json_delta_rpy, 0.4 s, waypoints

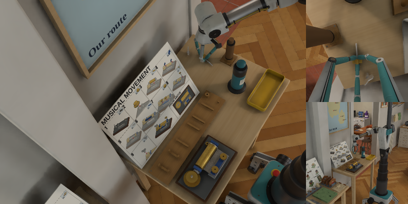R 623 -186 813, 0 0 -100, 69 72 0, 13, tips 0 -7 200, 7 4 201, -19 13 200. Base. Camera 124 563 2134, 37 -29 -88, -77 -63 -12

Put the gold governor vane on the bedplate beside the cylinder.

{"arm": {"position": {"x": 3.6, "y": 1.6, "z": -0.5}, "rotation": {"roll": 0.1, "pitch": 0.2, "yaw": -30.5}, "grip": 0.00, "thumb": {"thumb_x": 0.0, "thumb_y": 5.6, "thumb_z": -2.0}, "index": {"index_x": -7.9, "index_y": -3.7, "index_z": -2.9}, "middle": {"middle_x": 1.7, "middle_y": -6.0, "middle_z": -1.1}}, "base": {"forward": 0.0, "left": 0.1, "turn_left": 0.0}}
